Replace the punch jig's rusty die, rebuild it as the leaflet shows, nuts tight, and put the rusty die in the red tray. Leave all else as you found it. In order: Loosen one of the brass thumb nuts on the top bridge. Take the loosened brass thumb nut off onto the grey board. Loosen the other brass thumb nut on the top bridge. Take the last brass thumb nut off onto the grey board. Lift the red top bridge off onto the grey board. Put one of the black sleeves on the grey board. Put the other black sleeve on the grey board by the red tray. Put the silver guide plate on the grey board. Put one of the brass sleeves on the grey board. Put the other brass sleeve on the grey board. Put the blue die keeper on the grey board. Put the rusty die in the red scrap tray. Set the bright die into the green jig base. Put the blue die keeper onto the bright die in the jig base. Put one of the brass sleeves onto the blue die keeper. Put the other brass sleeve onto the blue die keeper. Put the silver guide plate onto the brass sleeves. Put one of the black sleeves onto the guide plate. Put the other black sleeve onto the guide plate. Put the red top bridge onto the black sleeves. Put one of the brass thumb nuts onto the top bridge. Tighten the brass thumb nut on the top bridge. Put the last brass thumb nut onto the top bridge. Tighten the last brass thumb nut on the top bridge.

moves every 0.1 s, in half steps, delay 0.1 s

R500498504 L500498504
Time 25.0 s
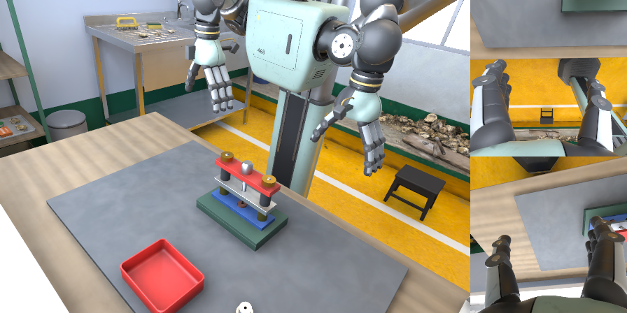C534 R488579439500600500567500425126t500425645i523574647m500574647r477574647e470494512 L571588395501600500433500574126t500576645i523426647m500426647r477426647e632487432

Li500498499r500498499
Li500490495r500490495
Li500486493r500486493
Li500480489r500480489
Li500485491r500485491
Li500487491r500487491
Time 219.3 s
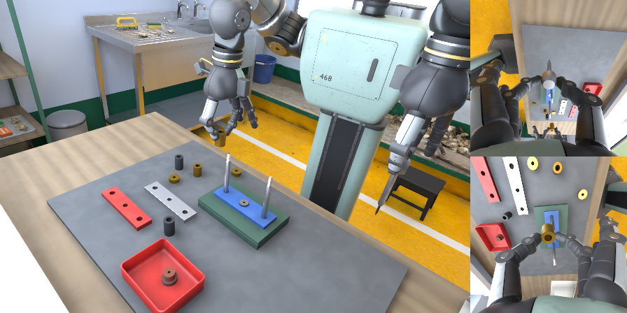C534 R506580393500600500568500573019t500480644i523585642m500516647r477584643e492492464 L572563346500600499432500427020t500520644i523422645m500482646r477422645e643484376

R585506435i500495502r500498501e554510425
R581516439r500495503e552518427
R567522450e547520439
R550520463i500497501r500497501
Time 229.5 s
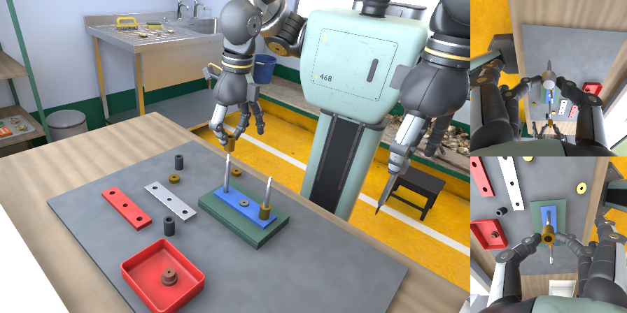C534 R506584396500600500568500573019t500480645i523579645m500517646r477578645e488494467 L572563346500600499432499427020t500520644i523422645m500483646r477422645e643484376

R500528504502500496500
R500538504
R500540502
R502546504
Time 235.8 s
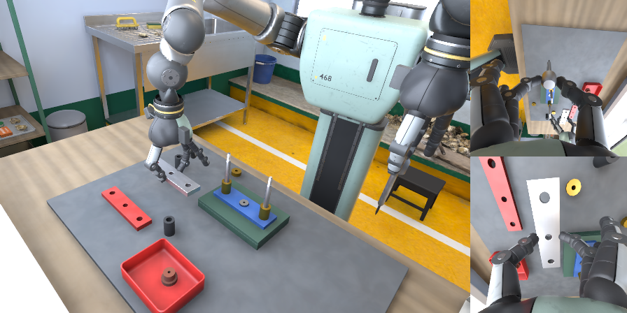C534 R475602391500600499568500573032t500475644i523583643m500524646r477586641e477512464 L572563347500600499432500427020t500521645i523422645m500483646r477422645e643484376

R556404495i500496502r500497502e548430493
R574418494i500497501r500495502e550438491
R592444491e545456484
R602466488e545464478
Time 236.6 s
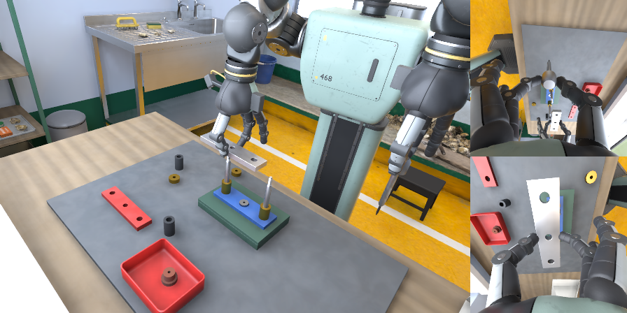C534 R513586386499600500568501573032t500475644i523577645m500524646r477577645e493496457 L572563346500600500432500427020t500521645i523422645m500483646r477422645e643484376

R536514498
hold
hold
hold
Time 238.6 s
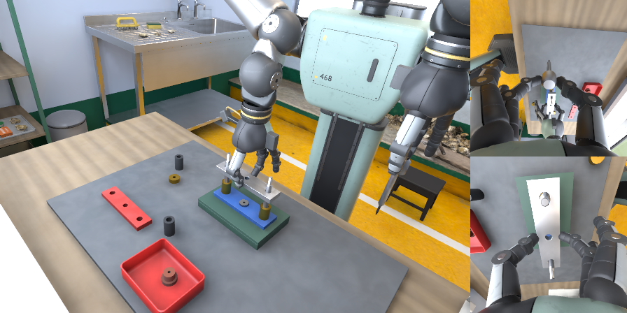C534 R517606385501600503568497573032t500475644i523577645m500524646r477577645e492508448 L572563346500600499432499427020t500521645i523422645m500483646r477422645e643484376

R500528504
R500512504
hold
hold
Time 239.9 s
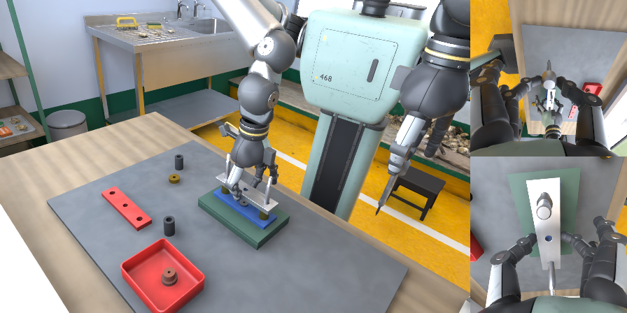C534 R517608385501600503568498573038t500471645i523579644m500527646r477579644e492509448 L572563346500600500432500427020t500521645i523422645m500483646r477422645e643484376

R484416497t500493500i500517491m500506500r500513493e513460517
R469408490t500496500i500516490m500504500r500517490e517458519
R451416481i500515490e521466511
R432430472i500510492r500509494e522476501
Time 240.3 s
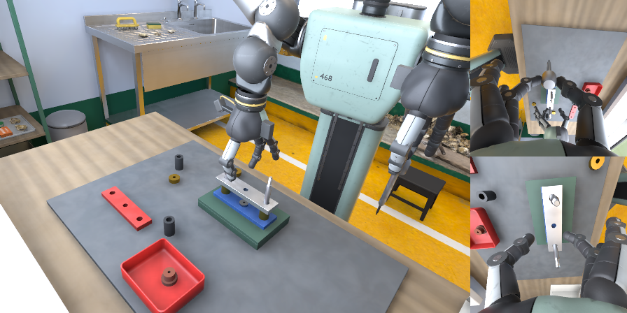C534 R511592382501600502568498573048t500467645i523595635m500532647r477595635e495500452 L572562346500600499432499427020t500521645i523422645m500483646r477422645e643484376

R418458464498500500500r500507494e521492485
R410486461r500506495
R408516461i500504496
R414540463i500504496
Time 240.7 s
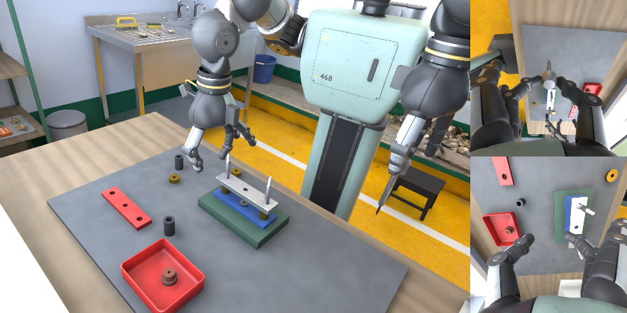C534 R492588374501600502568498574048t500467645i523599633m500532647r477602630e498501448 L572563346500600499432499427020t500521645i523422645m500483646r477422645e643484376

R426562468498502502500i500504496
R443578475e488572463
R459588486496500502500e478576471
R476586493e479572479
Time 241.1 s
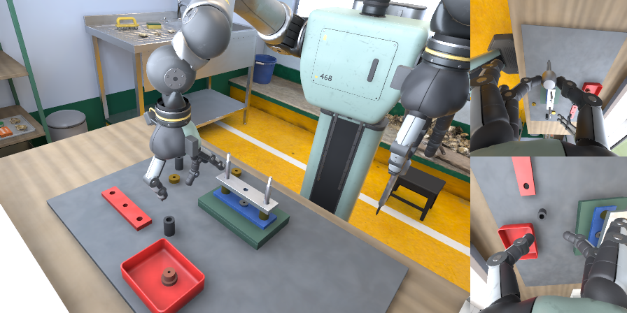C534 R479604368501600501568499573048t500467645i523598633m500532647r477603629e496515441 L572563346500600499432499427020t500521645i523422645m500483646r477422645e643484376

R488564499i500504496e485554487
R496540502
R500516502
Ri500504496
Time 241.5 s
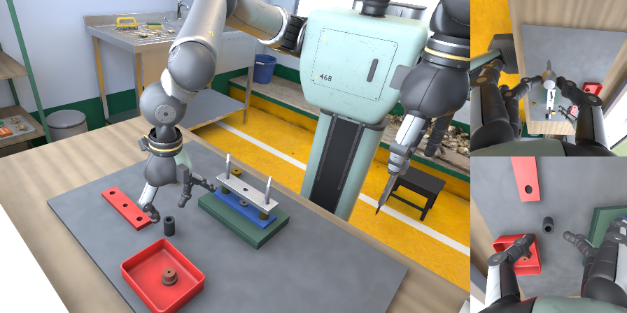C534 R477614367500600500568500573048t500467645i523598633m500532647r477603629e493522439 L572563346500600499432499427020t500521645i523422645m500483646r477422645e643484376

hold
hold
R498518504t500503500i500505496m500497500
R498538506t500504500m500495500
R498542506t500504500
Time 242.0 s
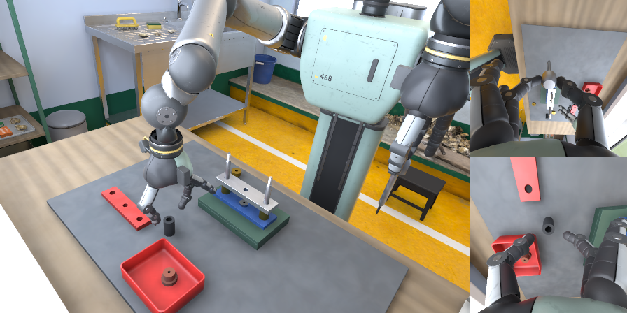C534 R477617367500600500568500573046t500467645i523599633m500531647r477603629e492524439 L572563346500600499432499427020t500521645i523422645m500483646r477422645e643484376

R500532504t500504500m500495500
R500516502t500504500m500495500e498526494
Rt500504500m500495500e500520494
R500498504t500504500m500495500
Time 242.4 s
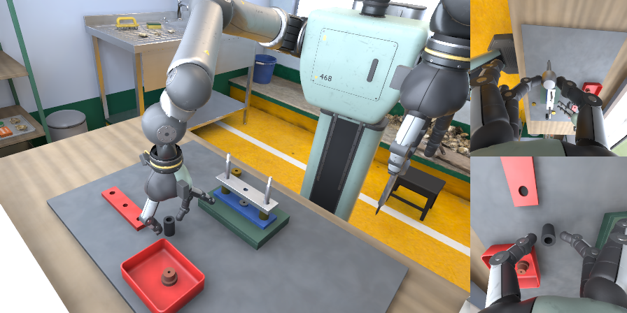C534 R476623367500600500568500573036t500472645i523602630m500525646r477603629e491528439 L572563346500600500432500427020t500521645i523422645m500483646r477422645e643484376

Rt500504500m500495500
Rt500504500m500495500
Rt500504500m500495500
Rt500504500m500495500
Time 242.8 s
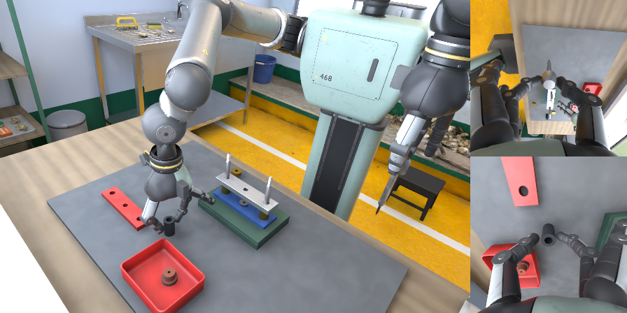C534 R476623367500600500568500573025t500477644i523602630m500519647r477603629e491529439 L572563346500600499432499427020t500521645i523422645m500483646r477422645e643484376

Rt500504500m500495500
Rt500504500m500499500
Rt500502499m500496498r500499501
R500496504t500504498i500498502m500490496r500495504
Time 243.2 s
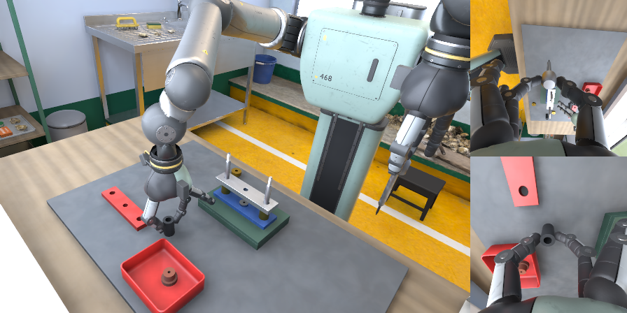C534 R476623367500600500568500573021t500479645i523602630m500518647r477603629e491529439 L572563346500600499432500427020t500521645i523422645m500483646r477422645e643484376

R502478504t500506498i500494505m500487495r500494505
R502452504i500492507r500494505
R508426504t500507498i500492506r500494505
R516410505i500493505m500489496r500494505
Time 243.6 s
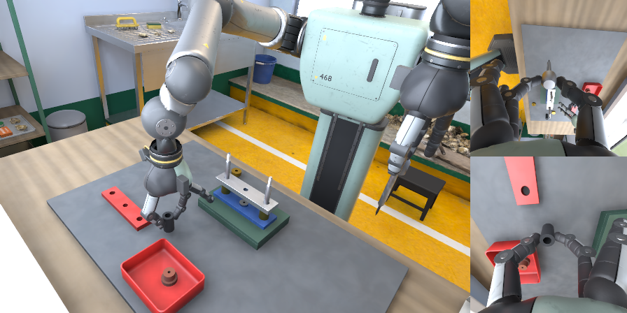C534 R476616367500600500568500573019t500479644i523596635m500516646r477597634e492523440 L572563346500600500432500427020t500521645i523422645m500483646r477422645e643484376

R528404506t500508498i500495503r500493505
R541406510m500488496r500493504e526442507 Lm500519492
R555416513i500501499r500494504e529440510
R567426514r500494504e531442512
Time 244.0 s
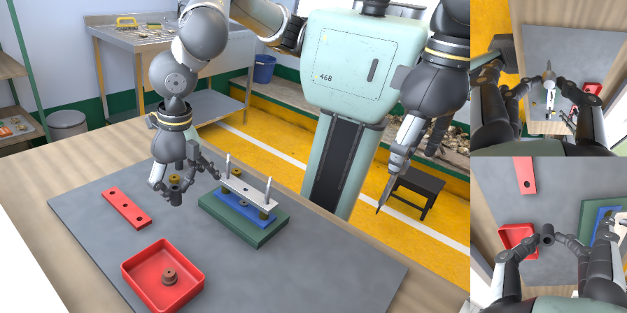C534 R485594369500600500568500573019t500479644i523585643m500516646r477588640e496510443 L572563346500600500432500427020t500521645i523422645m500483646r477422645e643484376

R579440516r500493504e529450512
R589452517r500496502e525460511
R593468519e524466507
R595478519r500499500e526470505
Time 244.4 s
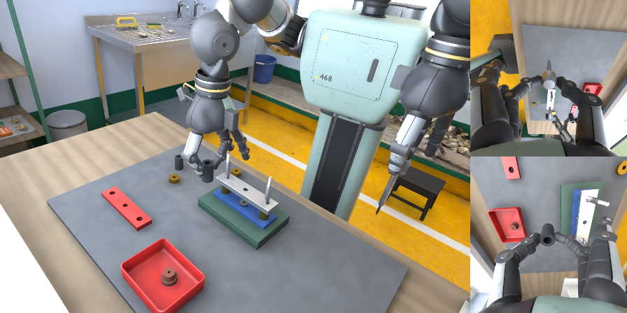C534 R501584371500600500568500573019t500479645i523584643m500516646r477582643e501500447 L572563346500600500432500427020t500521645i523422645m500483646r477422645e643484376

R599488519r500498501e524480499
R597496519
R583500517500500500500r500497501
R561504513
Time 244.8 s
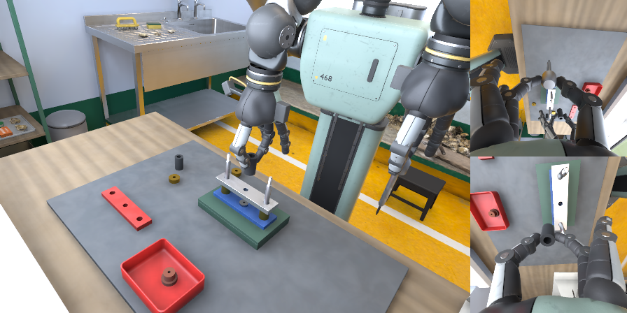C534 R524583375499600500568500573019t500479645i523584643m500516646r477580644e505497447 L572563346500600500432500427020t500521645i523422645m500483646r477422645e643484376

R534502508
R510500505
hold
hold
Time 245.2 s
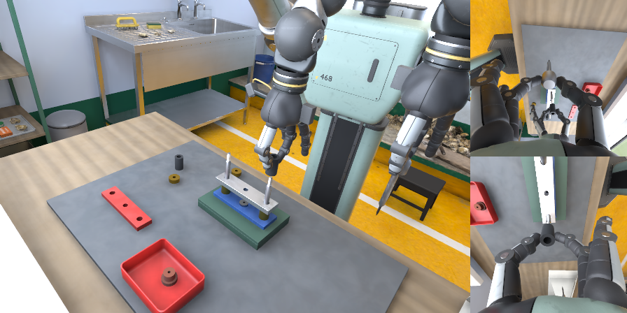C534 R528583375500600500568500573019t500479645i523584643m500516646r477579645e505497446 L572563346500600500432500427020t500521645i523422645m500483646r477422645e643484376

hold
hold
R504514502498500502500
R506532502
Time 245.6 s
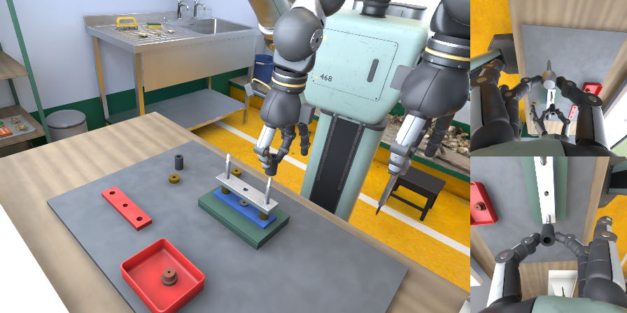C534 R529584375499600500568501573019t500479645i523584643m500516646r477579645e505497446 L572563346500600500432499427020t500521645i523422645m500483646r477422645e643484376

R504544504500500502500
R500548502
R500556502
R500560504498500500500
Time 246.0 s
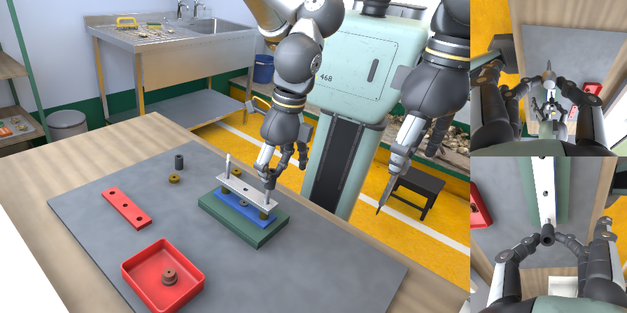C534 R529595375498600500568501573019t500479645i523584643m500516646r477579645e503503442 L572563346500600500432499427020t500521645i523422645m500483646r477422645e643484376

R500550504
R500534504
R500514504
hold
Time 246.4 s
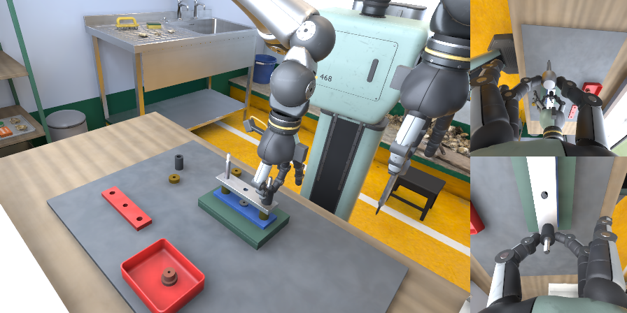C534 R529603375498600499568502573019t500479645i523584643m500516646r477579645e501507441 L572563346500600500432500427020t500521645i523422645m500483646r477422645e643484376

hold
hold
Rt500506498i500504498m500491497r500499500
Rt500502499i500501499m500497499
Rt500499500i500499500m500501500r500501500
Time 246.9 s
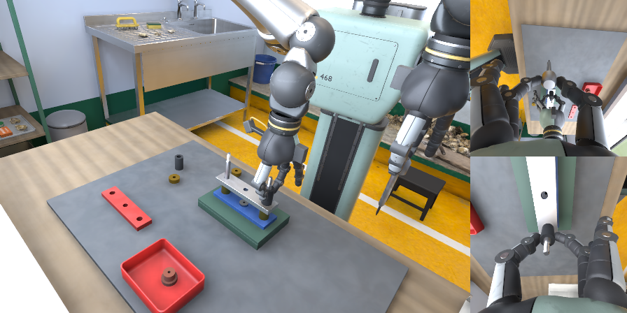C534 R529603375498600499568502573019t500479645i523585642m500516646r477578645e501507441 L572563346500600500432499427020t500521645i523422645m500483646r477422645e643484376

Ri500499501r500501500
Rt500499500i500497502m500501500
R500496502t500499500m500501500
R498474504t500497500i500503499m500504500r500504498
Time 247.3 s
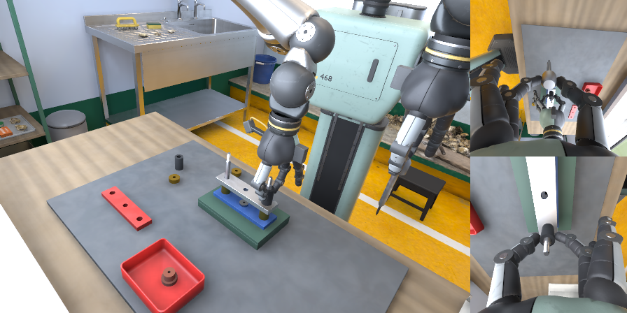C534 R529603375498600499568502573023t500477645i523583644m500518647r477579645e501507441 L572563346500600500432500427020t500521645i523422645m500483646r477422645e643484376

R494450506t500493500i500510494m500508500r500511494
R485436517t500492500i500508495m500509500r500514492e501462526
R474434529t500495500i500512492r500513492
R454448547t500498500i500508494r500512491
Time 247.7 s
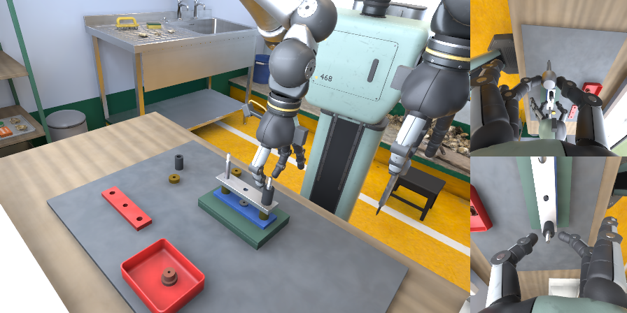C534 R526592378498600499568502573037t500471645i523590639m500526647r477591638e501500447 L572563346500600500432499427020t500521645i523422645m500483646r477422645e643484376

R439464559i500511491r500510492
R430484568r500508494
R426498570i500508493
R428510570i500507494e449504565
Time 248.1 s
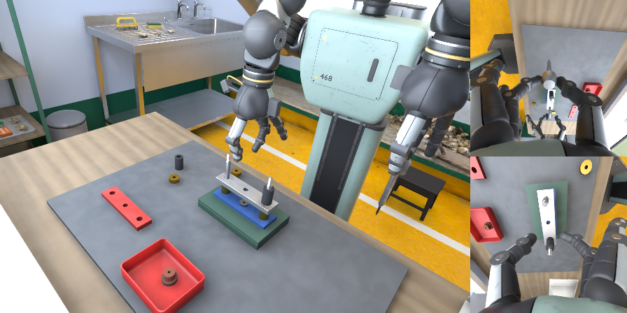C534 R510588393498600499568502573039t500471645i523598633m500527647r477603629e489497461 L572563346500600500432500427020t500521645i523422645m500483646r477422645e643484376

R428518572502500498500i500504496e452508567
R430524570i500504496
R432528568i500502498
R432536568
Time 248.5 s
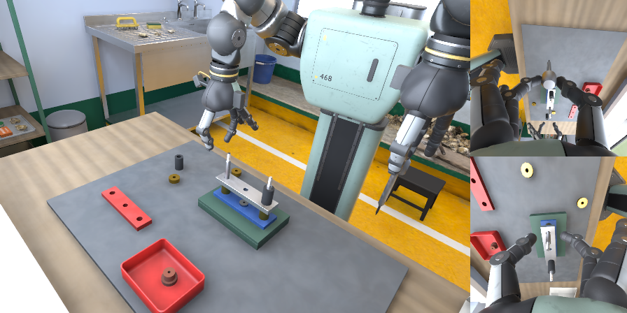C534 R494594408500600499568501573039t500471645i523602629m500527647r477602629e478500477 L572563346500600500432500427020t500521645i523422645m500483646r477422645e643484376

R433538566
R435542564e469526556
R437546564e473528554
R441552559e473534550
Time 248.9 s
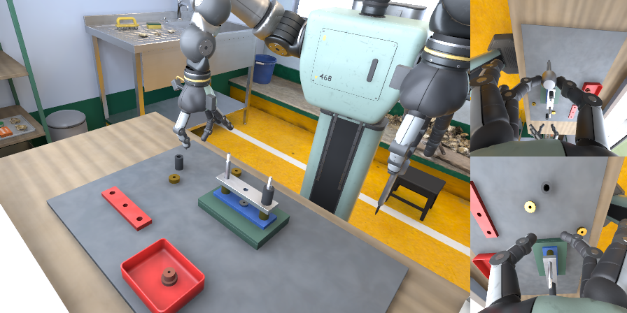C534 R482602420500600499568501573039t500471645i523603629m500527647r477602629e471507490 L572563346500600500432500427020t500521645i523422645m500483646r477422645e643484376

R447554553e474536541
R462550540500500500500
R479538523
R493522510e492522500
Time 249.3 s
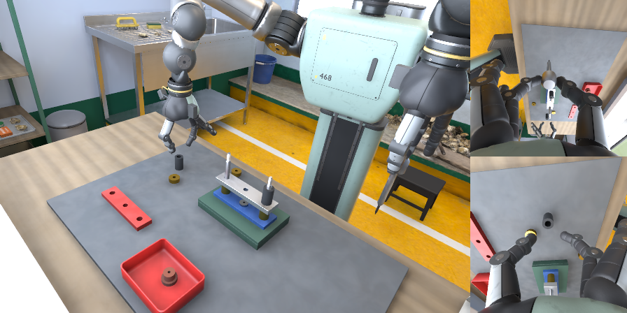C534 R473613429500600499568500573039t500471645i523603629m500527647r477602629e466514498 L572563347500600499432500427020t500521645i523422645m500483646r477422645e643484376

Re496512496
R502498502500500500500
hold
R502502502t500501500m500498500
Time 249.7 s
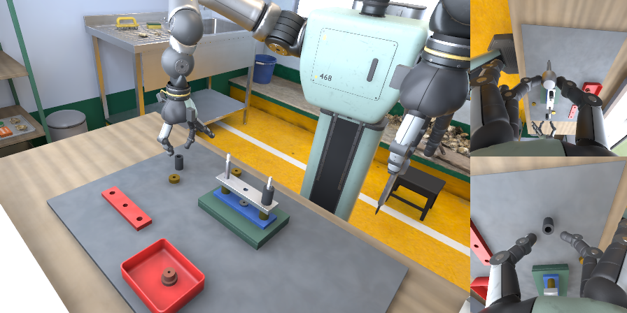C534 R473614429500600500568500573039t500471645i523603629m500527647r477602629e466515498 L572563347500600499432499427020t500521645i523422645m500483646r477422645e643484376

R502518500t500505500m500495500
R500536500e491528486
R500540502t500505500m500495500e487538489
R500534502500500500500t500505500m500495500e489532491
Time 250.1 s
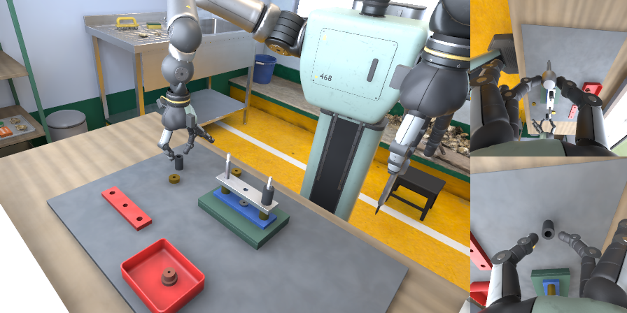C534 R472621429500600500568500573030t500475645i523603629m500523647r477602629e464520497 L572563346500600499432500427020t500521645i523422645m500483646r477422645e643484376

R502518502t500505500m500495500
Rt500505500m500495500
Rt500504500m500495500
Rt500500501m500499500
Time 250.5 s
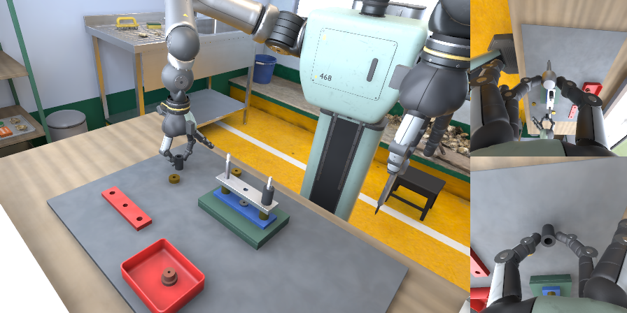C534 R472623429500600500568500573021t500479645i523603629m500518647r477602629e463522497 L572563347500600499432499427020t500521645i523422645m500483646r477422645e643484376

Rt500503499i500498501m500494498
Rt500506498i500494505m500490496r500497503
R502494500t500509497i500494505m500487495r500493506
R502476500i500494505r500492506
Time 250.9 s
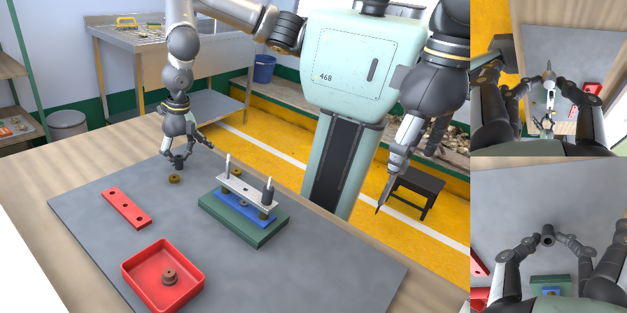C534 R472622429500600500568500573019t500480645i523598633m500517646r477599633e463522497 L572563346500600499432500427020t500521645i523422645m500483646r477422645e643484376

R504452498t500509497i500494505m500487496r500493506
R515426489i500493505r500494505
R529410476i500493504r500493504
R540410464i500493504e526448465
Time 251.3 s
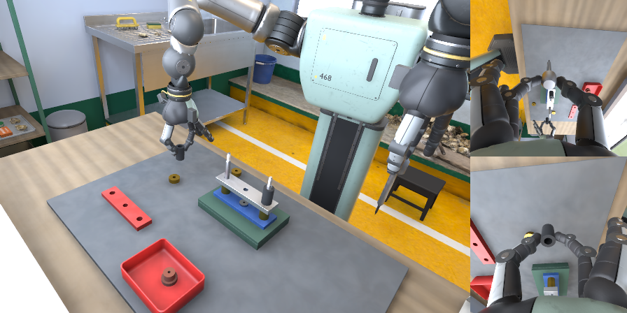C534 R476607426500600499568500573019t500480645i523590639m500516647r477589640e466516497 L572562347500600499432500427020t500521645i523422645m500483646r477422645e643484376

R550416453i500493504r500497502e531444452
R559424445i500493504e543436442
R565432440e547440437
R567440438i500493503e544456433
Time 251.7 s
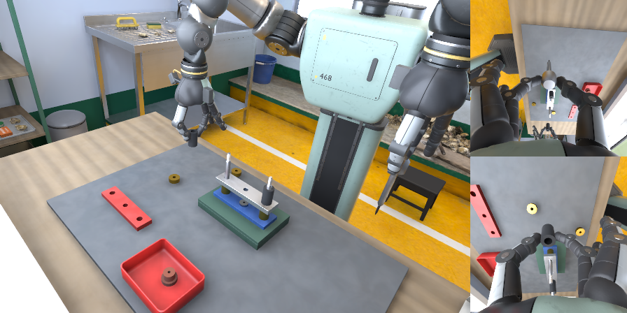C534 R487593415500600500568500573019t500480645i523583642m500516647r477586642e474503486 L572563346500600499432500427020t500521645i523422645m500483646r477422645e643484376

R569448436e552458433
R571456434e560456431
R569466436e554470433
R555482449e539488444
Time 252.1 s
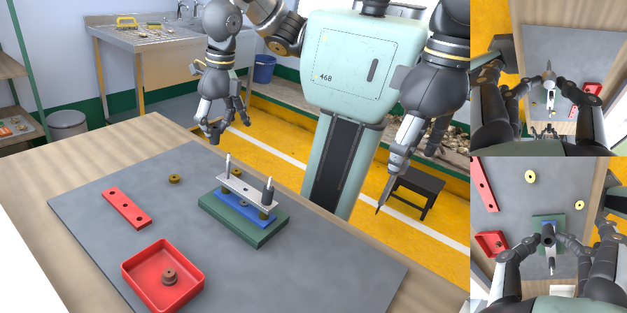C534 R503582399500600500568500573019t500480645i523579644m500516647r477586642e485494472 L572563346500600499432499427020t500521645i523422645m500483646r477422645e643484376

R536500468
R517504487
hold
hold
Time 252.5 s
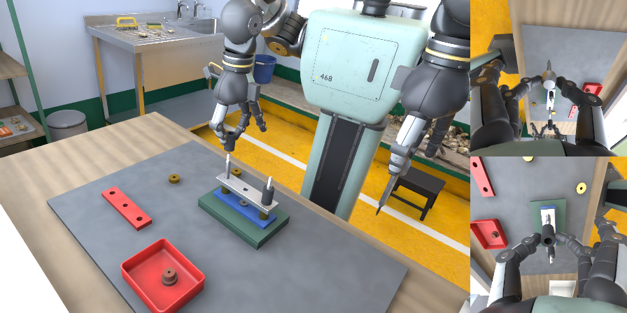C534 R507583395500600500568500573019t500480645i523579644m500516647r477586642e488494467 L572563346500600500432500427020t500521645i523422645m500483646r477422645e643484376

hold
R500518502502500498500
R500536502502500496500
R500546502
